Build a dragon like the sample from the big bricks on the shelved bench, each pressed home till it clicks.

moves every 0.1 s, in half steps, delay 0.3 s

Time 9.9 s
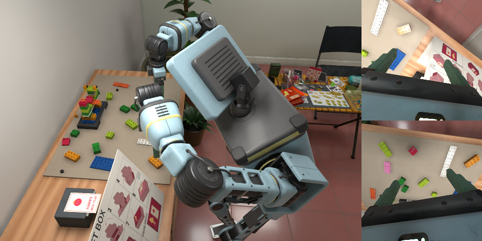C543 R474688501499600500525501403110e526638559 L474685414500600500526500404110e509644347

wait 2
R500500502
R501502504
R501502506498502500500
R501502510498504502500e511506508
R502504512496504501500e515506508
R504506513496504499500
R504506515496504499500
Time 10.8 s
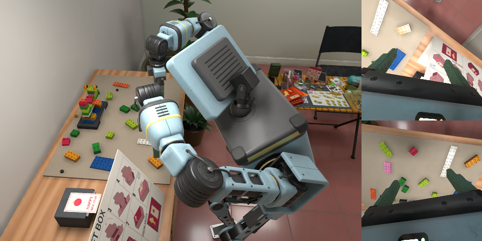C543 R475688502499600500525500403110e526639560 L474685414500600500526500404110e509644347

R504508519496504501500e516518514
R504510519494506501500e518518513
R504510517494506499500e516520514
R506512517492504499500e514528516
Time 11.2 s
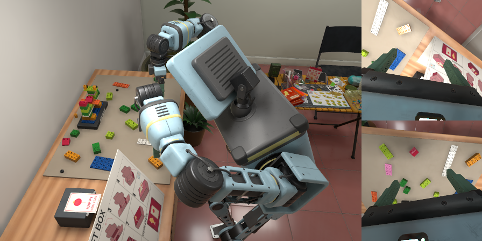C543 R475689505499600496521497402110e530642563 L474685414500600500526500404110e509644347

R506514515492504499500e516530518
R506518513492504499500e514534518
R505520511492504501500e512536518
R505522509490502501500e512540518
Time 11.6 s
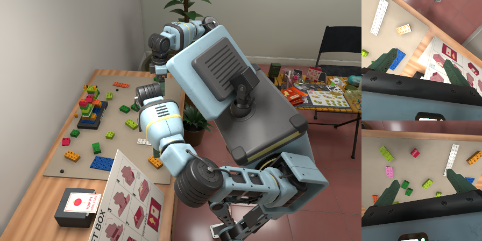C543 R476691509499600492518492402110e532646566 L474685414500600500526500404110e509644347

R505522505490500499500e508538515
R504524501490498499500e504542515
R503524494488498498500e498544512
R503526490488496498500e496546512
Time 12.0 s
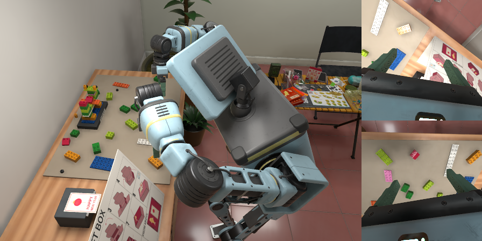C543 R477695511498599485516485402110e535654570 L474685414500600500526500404110e509644347

R504526486490494499500e491544509
R502524482492492499500e485540506
R501524478492492499500e481540504
R501524474492490499500e476542501
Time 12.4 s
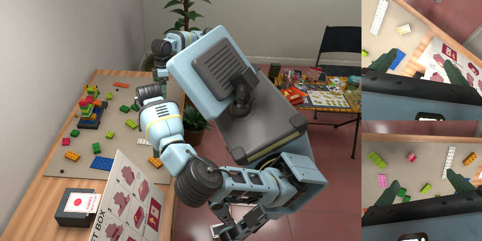C543 R478701510500597476517477404110e535664572 L474685414500600500526500404110e509644347

R502522470492488499500e472538498
R500518470494486499500e470532498
R500516468496484499500e465524493
R501516466498484502500e465518493
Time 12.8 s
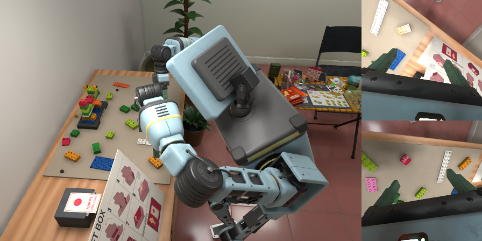C543 R478706506502595470523470407110e532673573 L474685414500600500526500404110e509644347

R501516466500484502500e465516493
R502512468500484502500
R502510468502484502500
R502508468504484503500e459506486
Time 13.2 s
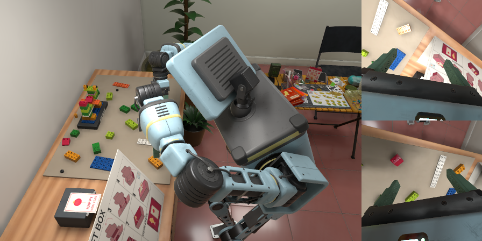C543 R479710499506594467533467412110e525678572 L474685414500600500526500404110e509644347

R502506472506484503500e464494485 Le502496500
R503506476508484503500e468486486 Le502498500
R503504478509482505500e468484482
R503502478511482508500e466478481
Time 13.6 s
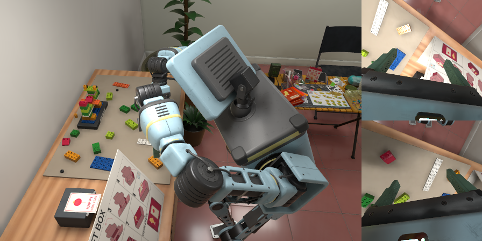C543 R479712492508595470544469416110e516681569 L474685414500600500526500404110e509644347

R500502482509486505500e474476484 Le502496500
R502504488510488503500e478476487 Le498506500
R501502494511490506500e482478487
R501500496511490506500
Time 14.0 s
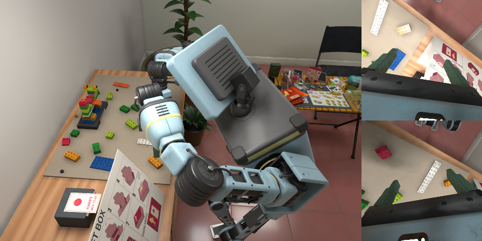C543 R479714487508597476555476420110e510678566 L474685414500600500526500404110e509643347

R500500498509492505500e488474486
R498500500509492505500
R498500502509494505500e493474491
R500500502510494503500
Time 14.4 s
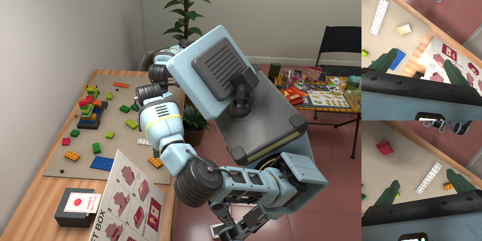C543 R480714485506599485562484423110e505673563 L474685414500600500526500404110e509644347

R499498504510496503500e493476489
R499500504510496503500
R497498504507498505500e499482496
R497498504506498503500
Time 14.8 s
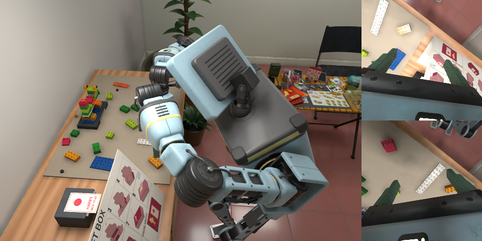C543 R479714485503600492566492426110e503668561 L474685414500600500526500404110e509644347

R499498504504498503500e501488496
R499500504504498501500e500490498
Re500492498
R500500502502500500500
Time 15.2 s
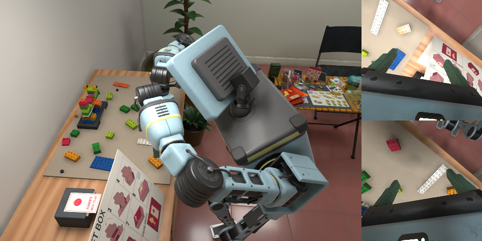C543 R479714486501600498568498427110e503664560 L474685414500600500526500404110e509644347

hold
hold
hold
R500494498e496508501 L500494500e494508499
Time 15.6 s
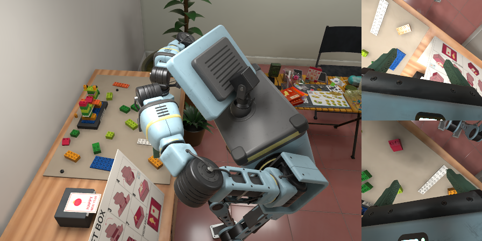C543 R479714487500600500569500427110e503662559 L474685414500600500526500404110e509644347

R500478498500500502500e490516501 L502478500e484520502
R500462500e488514500 L502460500500500502500e481516506
R500450500e488504498 L500446500e487504510
R500452500e490498497 L500450500e490496513
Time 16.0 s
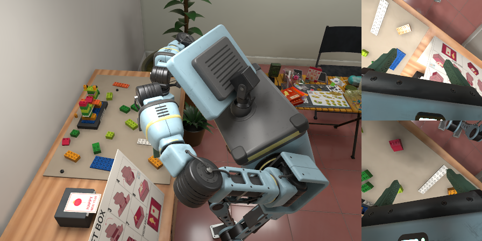C543 R479712486500600500569500427110e502663559 L474684414500600500526500404110e509645347

R500454500e493492495 L500456500e494492511
R498460498e497486496 L500460502e498486512
R500468498e497490496 L500468500e498492512
R500480500e501496496 L498480500e499502510
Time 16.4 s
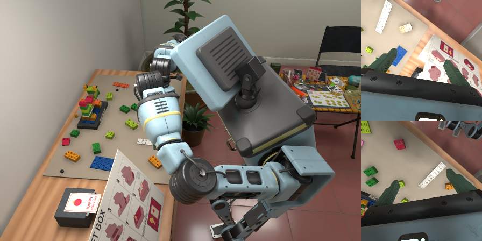C543 R479702487499600500568501427110e500664559 L474673414499600500526500404110e506646349

R500496500500500498500e499512496 L496498499500500498500e497512506
Re497516496 L498506500e496514503
hold
hold
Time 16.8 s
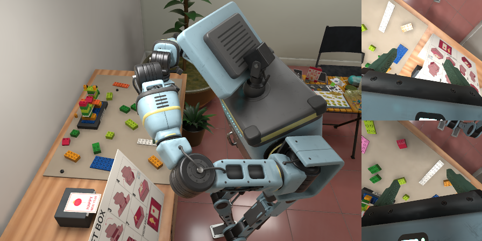C543 R479695487499600500568501427110e499662558 L474666414499600500526500404110e505644352

hold
R498510484500484500460 L499506480500506500500e507496477
R494520469500468500460 L494516457500512500500e514490455
R493526461500464500460 L491524430500514500500e528480429
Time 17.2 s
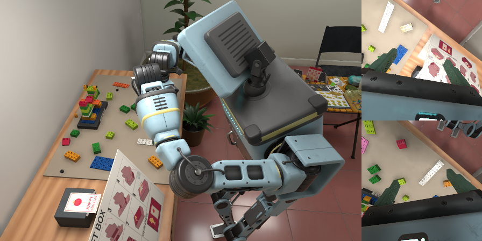C543 R479696487500600500568500427110e499664557 L474668414500600500526500404110e505646352

R495526459500464500460 L492530412500514500500e537474418
R495526459498464500473 L495532404500514500500e546474413
R495526459498464500500 L501534405500514500500e551474418
R493528459500464500500 L513534405500514500500e551494420
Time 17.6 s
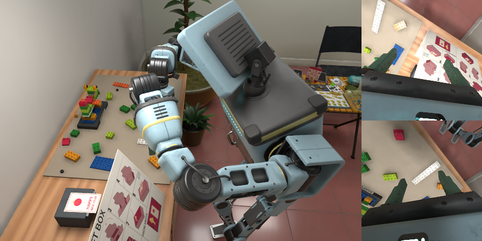C543 R478701480500600500583500444067e494666553 L473672403500600500518500402110e508644343

R493524459500464502500 L527528407500514500500
R495528459500464500500 L544530411500514498500
R495528459500464500500 L557526419500514500500
R493526459498464500500 L568522428500514500500
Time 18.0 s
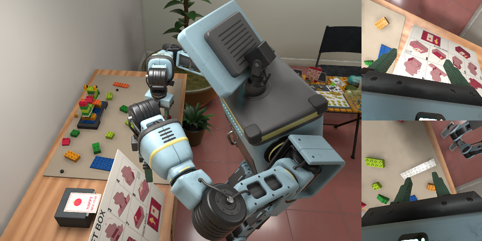C543 R476706471500600500595500468047e488669546 L474679383499600500508500400110e519640325

R493526461498464500500 L576522433500514500500
R493526461500464502500 L577520436500514500500e581516438
R495526459500464502500 L577520436500512498500
R495528459500464500500 L577520436500512498500
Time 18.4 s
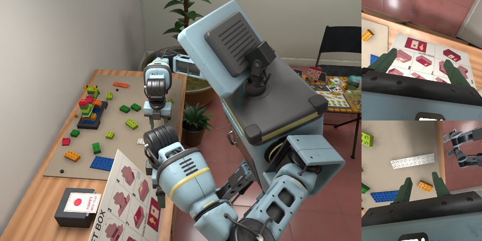C543 R475713461501600500600499498047e481674536 L490685364499600500495500400110e536648305

R493528461500464500500 L577520436498514500500
R493526459500464500500 L573522439498514500500
R495526459500464500500 L564522448500514498500
R495528459498464500500 L543526463500512498500
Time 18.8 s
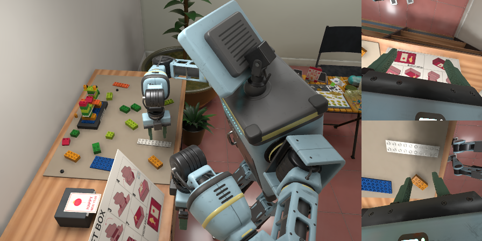C543 R474719454500600500598500522047e478677530 L504689352499600501487501401110e550651296

R493528461498464500500 L525526479500510500500
R493528463500464502500 L509518491
R495530465500466502500
R496534471500470500500 L500500500
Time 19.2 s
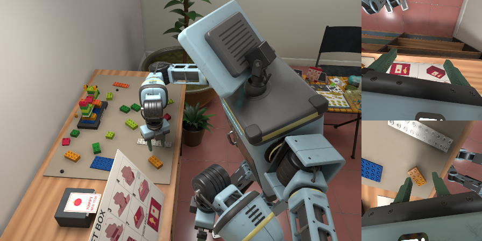C543 R473725445501600500588499548047e475680522 L516695342500600500477500403110e569656289

R496532481500474500500
R499520492
R500506498498496500500
hold
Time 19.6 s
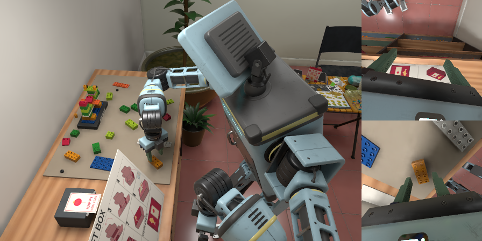C543 R472731438500600500574499568047e474683515 L517696342500600500476500403110e571657289

hold
R502508500500502500500
R502516502500504500500
R501522504
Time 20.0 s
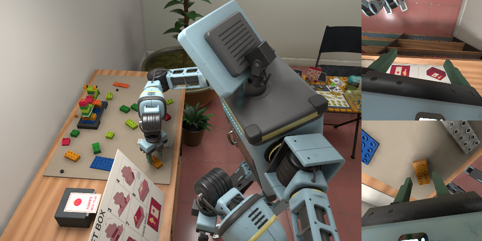C543 R472733437500600500571500571047e474684514 L517696342499600500476500403110e571657289

R500522502
R500520500e500502500
R500516498
R500510500
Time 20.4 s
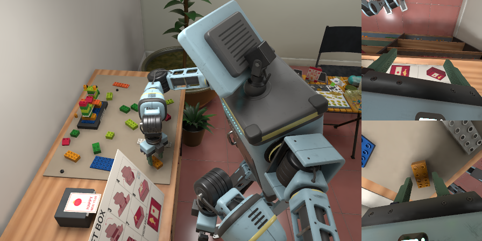C543 R472737438500600500572500569047e475686515 L517696342499600500476500403110e571657289

hold
R500502500
R500502500500500500473
R500500500
